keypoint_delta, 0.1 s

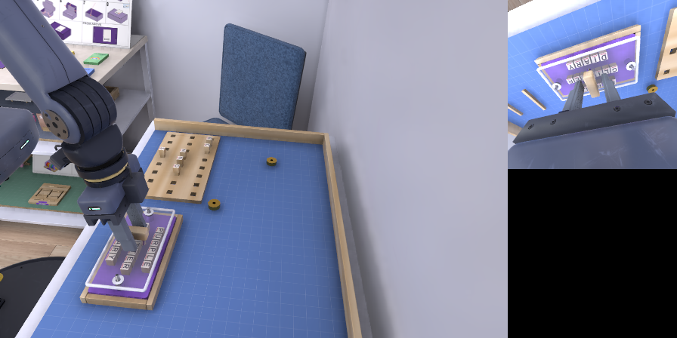R -173 446 407, 16 99 -1, 8 0 100, 36. Base. Camera 518, 3 60 80, 100 -5 0

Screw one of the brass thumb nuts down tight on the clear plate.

R501491500500500500500500500 B500500500
